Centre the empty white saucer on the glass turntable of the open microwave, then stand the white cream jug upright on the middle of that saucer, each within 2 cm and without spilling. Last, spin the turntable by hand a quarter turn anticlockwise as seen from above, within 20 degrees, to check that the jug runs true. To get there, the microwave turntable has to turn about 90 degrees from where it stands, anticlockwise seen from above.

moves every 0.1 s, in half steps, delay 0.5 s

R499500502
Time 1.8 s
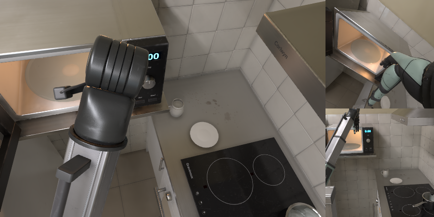C556 R484610333500600500473500596096t515488623i521606624m504606625r487607622e489577292

hold
Ri501500500r500489501
Ri502500500m501500500r500458494
Rm502500500r502436467
Rm502500500r503447447
Ri501500500r502475456
Rr501495477
Rr500499493
Ri500498501r500501495
R505504504t500504501i500493501m500496500r500501496
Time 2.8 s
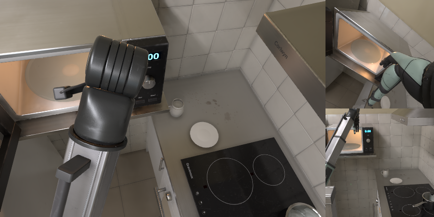C556 R484610333500600500473500596096t515488623i523605624m505606625r488565615e488577292

R511514506t500507501i500490501m500493500
R527536511502502501500t500510501i500489500m500490500
R544562515502506501500t500510501i500490500m500489500
R561586519504508501500t500511500i500490500m500489500
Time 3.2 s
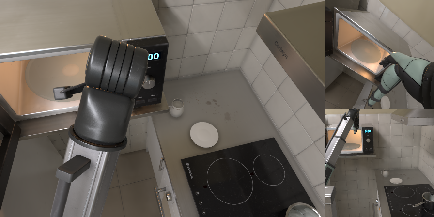C556 R484610333500600500473500596096t515488623i524605624m506606625r490539569e488577292

R574602521504510501500t500511500i500489500m500489500
R581612522507512500500t500511500i500489500m500489500
R586616520507512500500t500511500i500489500m500489500
R587618518508514499500t500511500i500489500m500489500
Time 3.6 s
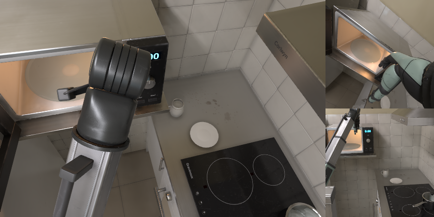C556 R486613334500600500473499596085t515496624i523593625m506598625r490540566e491582292

R588618516508514499500t500510500i500489500m500488500
R591618516507514498500t500510500i500495500m500488500
R591616516508514499500t500509500i500495500m500495500
R590616518508512499500t500503500i500498500m500496500
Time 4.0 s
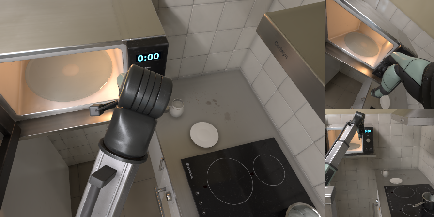C556 R495626337499600502478497597061t515508624i523582625m506586625r490540566e498593293

R588616519508512499500t500504500
R587616521508512499500t500503499i500497499m500496499
R587616524507514498500t500508498i500496499m500495499r500500498
R585616527508514499500t500501500i500499500m500499500r500501500
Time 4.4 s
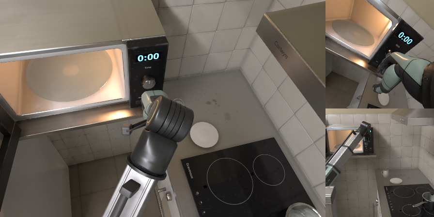C556 R511647340499600507486493599033t515521625i523569626m506570625r490540566e510615292

R584616531508514499500i500502501m500501501r500500501
R581618536508514499500r500500501
R580618540508514499500
R577618544508512499500
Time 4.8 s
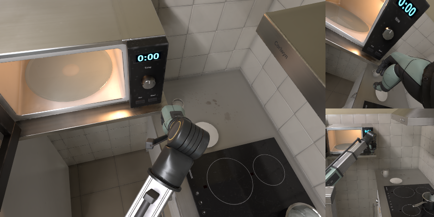C556 R525666343500599512492488599025t515526624i523566625m506567625r490540566e520632292

R575616547508512499500
R575616550507512500500
R577614551508514499500
R577614551508514499500
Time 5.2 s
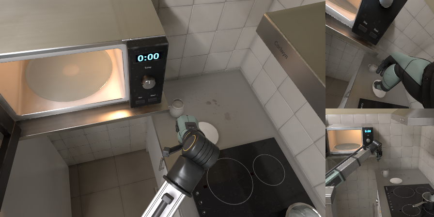C556 R539684348501599516500484599025t515527624i524567626m506567626r490540566e529649295

R576614552508514499500
R573614553508512499500
R573616553507512500500
R567614551506510499500
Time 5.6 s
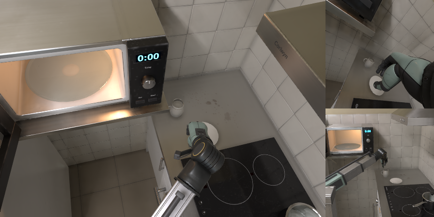C556 R551703355502598520506480598025t515527624i523567626m506567626r490540566e538666300

R559610547506510499500
R543592540
R527570531503506500500
R513544520
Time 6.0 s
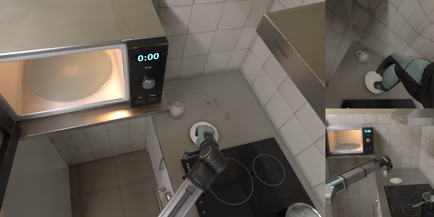C556 R563721364504597524513476596025t515527624i523567626m506567626r490540566e547683306

hold
hold
hold
hold
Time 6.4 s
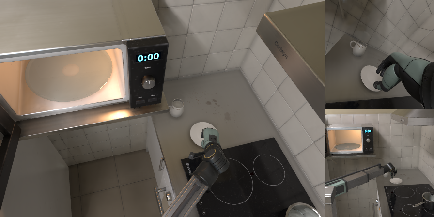C556 R572738371505596526518473595025t515527624i523567626m506567626r490540566e553698312

hold
hold
hold
R497496500
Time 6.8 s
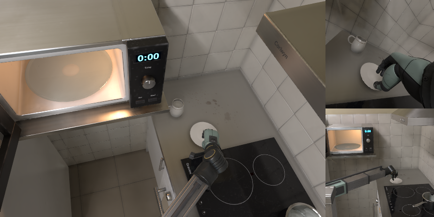C556 R574742373505596527519473594025t515527624i523567626m506567626r490540566e553700313

hold
hold
hold
R499500502
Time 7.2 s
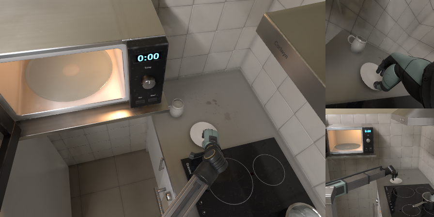C556 R573742373505596527519473594025t515527624i523567626m506567626r490540566e553700313

R502510504
R504522508
R506544512
R508560513
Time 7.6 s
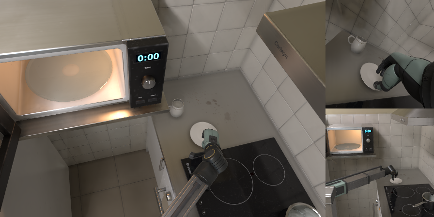C556 R573741373505596527519473594025t515527624i523567626m506567626r490540566e553700313

R506564512
R504556511
R502540507
R499530504
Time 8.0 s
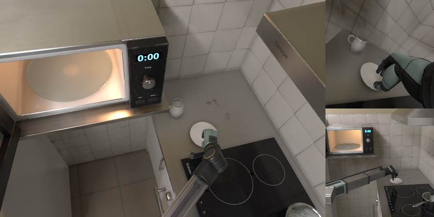C556 R574743373505596527519473594025t515527624i523567626m506567626r490540566e554702314

hold
hold
hold
hold
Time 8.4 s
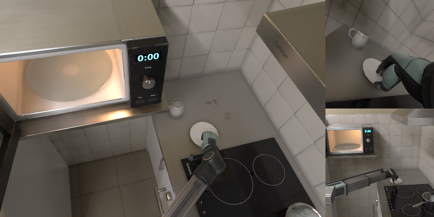C556 R575753375505596527519473594025t515527624i523567626m506567626r490540566e555710316

R500502500
R500504500
hold
hold
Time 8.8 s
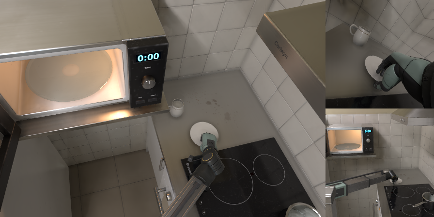C556 R575756376505596527519473594025t515527624i523567626m506567626r490540566e555712316

R499502502
Rt499499500
Rt499498500
hold
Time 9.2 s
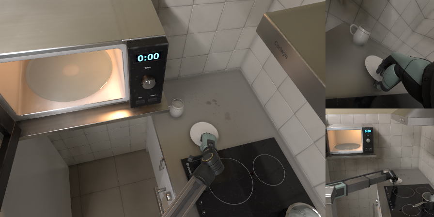C556 R575756375505596527519473594025t515527624i523567626m506567626r490540566e555713316

Rt500503500i500495499m500496499
Rt500504500i500493499m500494499
Ri500494500
Rt500504500i500496500m500496500
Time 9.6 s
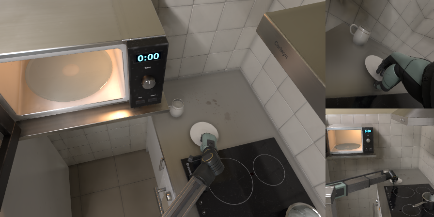C556 R575756375505596527519473594025t515527624i523567626m506567626r490540566e555713316

Ri500501500m500502500
Rt500503500
Rt500504500
Rt500504500
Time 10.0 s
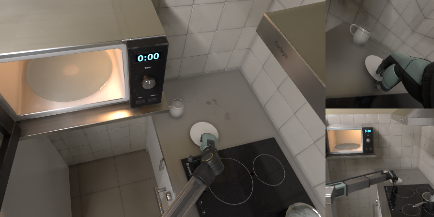C556 R575756375505596527519473594018t515530624i524562625m506563625r490540566e555713316

Rt500505498i500497499m500497499
Rt502517494i499490497m500491497r500500497
Rt503528487i498484494m500485494
Rt504530486i497484494m499484493r500500497
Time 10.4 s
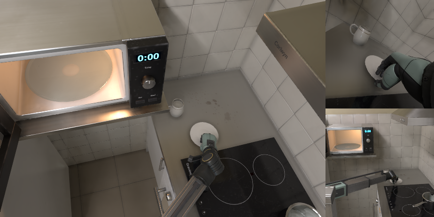C556 R575756375505596527519473594015t515533624i524562625m506564625r490540566e555713316

Ri497484494r500500497
Rm499484493r500500497
R498496499500500500500
R498486499503500500500t504529486r500501497
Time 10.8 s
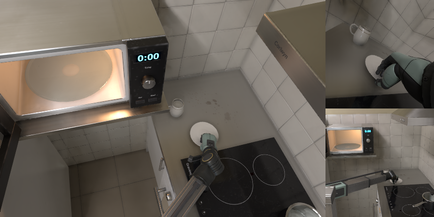C556 R575756376505596527519473594011t516536624i524560625m506563625r490540565e555713316

R498472499510500497500
R498458496516500495500
R498446496526498495500t503526487i497483493m499483491r500501497
R498436493536498492500t503523489
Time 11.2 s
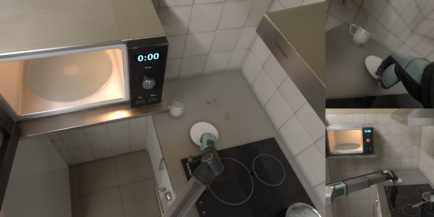C556 R575756376505596528519472594009t515537623i523560625m506562625r490540561e555713316

R497432490543500493500
R496430489547500491500i498484494m499485493r500501499
R495432486550500490500
R497434488550500490500i497483493
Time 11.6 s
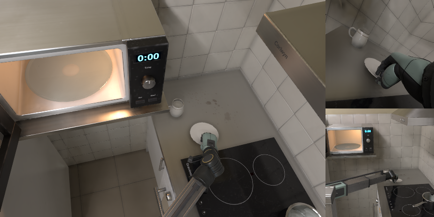C556 R575752376507594534518466592003t516542621i523559625m506561625r490541558e554711313

R498440486547502491500
R498444486546502492500
R498454489539502492500
R499464492532500494500t503518492i498483492m499486492
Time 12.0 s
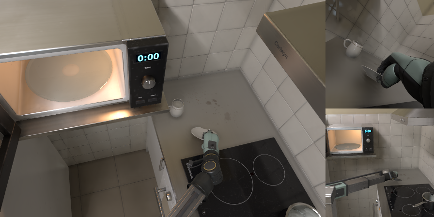C556 R575741375510584554516445582000t516545621i524557624m506557623r490543556e552712305

R499476494521500496500
hold
hold
hold
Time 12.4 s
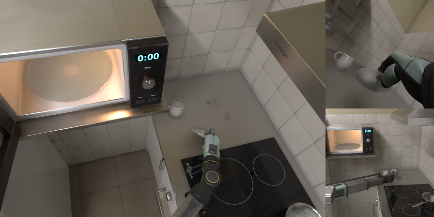C556 R574732374514569571513428568000t515546620i522557625m506557624r490543556e551715300

hold
Ri500482492
hold
R497498500
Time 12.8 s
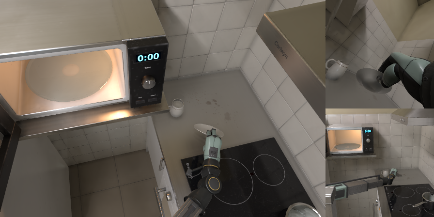C556 R575727373516558580511419557000t514546620i520557625m505557624r490543556e550717298

hold
hold
R496486499503500500500t502517492m500485491
R491470496504498498500
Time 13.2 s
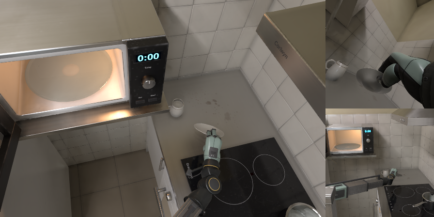C556 R575727373516558580511418557000t515546621i522557625m505557624r490543556e550717298

R478444483507494498500
R463422467510490497500
R443406447511484498500
R427400434510480500500
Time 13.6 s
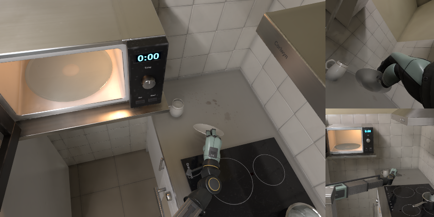C556 R574727373516558580511418557000t515545621i523557625m505557624r490543556e550717298

R416400426508478499500
R412402424506476499500t502517493m497485490
R411404422506476499500
R411404422503476500500
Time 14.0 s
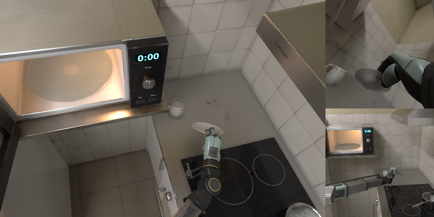C556 R571719370514555583509416554000t516545621i523556625m508557624r490543556e548711293

R410404424503476500500
R410402424502476501500
R410404424502476501500
R412402424502474501500
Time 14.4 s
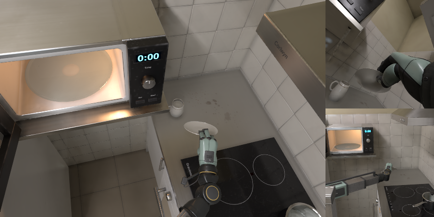C556 R558704359504551586502414551000t516545621i523556625m510556624r490543556e541699282

R411402425500474500500m496484490
R410402427500474500500
R406402432500476500500
R402402438502476501500t504517492m503488492
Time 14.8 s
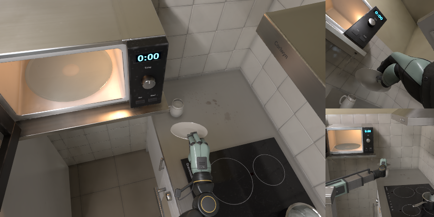C556 R544689347493550586496414550000t516545621i523556625m509556624r490543556e533687271

R395402453502474501500t503518492i497482491m504490494
R389404468502474501500
R382410491502474501500
R378416508502476501500t501517492m501488492
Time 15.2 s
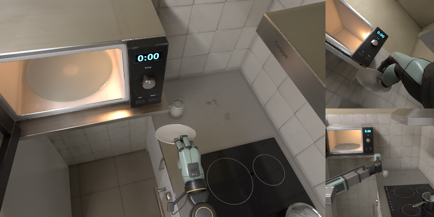C556 R529673334482551584489414549000t515544622i523556625m501555623r490543556e527675261

R372424526502476501500
R371430541500476500500
R370440552500476500500
R371446561502478501500
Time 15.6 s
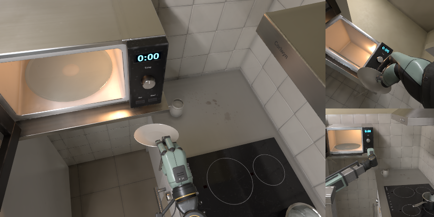C556 R513658327471551581483414547000t516544622i523556625m504555623r490543556e518663257

R372456569502482501500
R374464577502488501500t500517493i497481490m502488493
R386474584502496501500
R398482585503504500500
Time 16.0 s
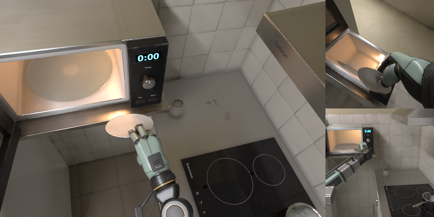C556 R493647330461551577477414545000t516544622i523556625m503555623r490543556e507654264

R424488573502508501500t499518492i494486493m500486491
R448494556502510501500
R472496534t501520491i494488494
Ri496485492
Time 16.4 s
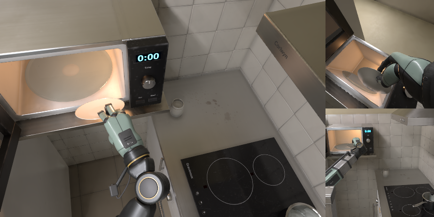C556 R475640339454551573473414543000t516544622i524556625m503555623r490543556e498649273

hold
R500500503500502500500
hold
hold
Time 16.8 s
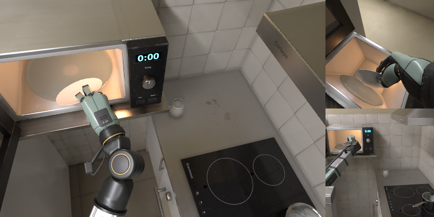C556 R460638352456550574475414543000t514543622i524554624m504556624r490543556e485647284

R500498500
R496498505
R491498516
R479498537
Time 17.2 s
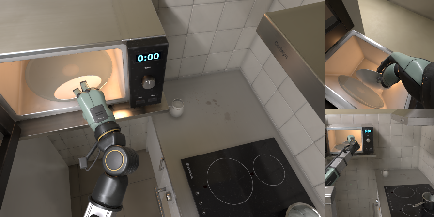C556 R460638353457550575475413543000t514543622i523554624m504556624r490543556e484647284

R467498563502502501500
R456496585502504501500
R445496602
R441496608503504500500
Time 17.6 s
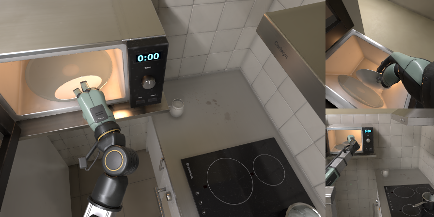C556 R459638353457550575475413544000t514543622i523554624m504556624r490543556e483647284

R437496613503504500500
R439500610498504499500
R443504605494504498500i496484491
R454514588489502494500
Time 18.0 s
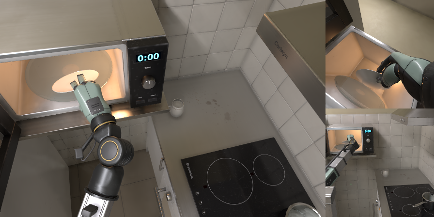C556 R455638363458550576476413544000t514543622i523554624m504556624r490543556e478647294

R465526566483502490500
R479540541474500485500t504519492i503482491
R487554520466500482500
R495560506460500480500
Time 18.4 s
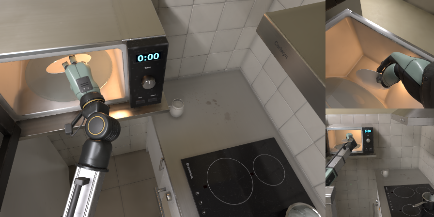C556 R445638380460550577477413544000t514543622i523554624m504556624r490543556e470646310

R501562498460500480500
R505556494462500481500t502521490i498484491m501489493
R505548494469500484500
R504538495475500486500
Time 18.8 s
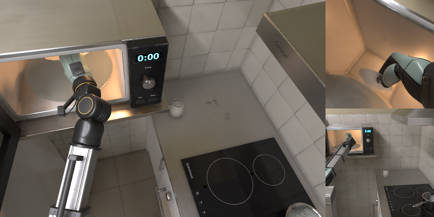C556 R440642391463559571472420553000t514542622i519555624m504554623r490543556e466643319

R501530498482500491500t502524489i498487494m500491496
R500522500488500493500t502526488m500492496
R502514501491500496500
R500510503
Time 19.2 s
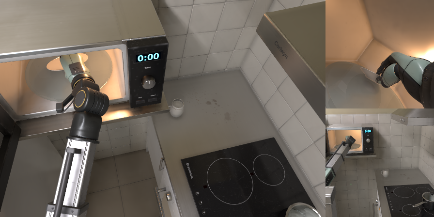C556 R440653390470576557465436568000t514540623i522552623m505553622r490543556e465641321

hold
hold
Rt502522491i500490495m500493497
Rt501508498i500497499m500497499
